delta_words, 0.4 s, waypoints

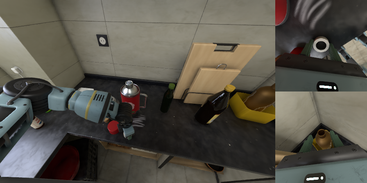R 746 254 355, 64 55 54, 65 -1 -76, 58. L -58 553 231, 1 100 0, 41 0 -91, 52. Base. Head 3 43. Camera 569, 0 68 73, 100 0 0

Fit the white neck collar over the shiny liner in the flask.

R right 0 tipaway 0 L up 8 close 11 E499500
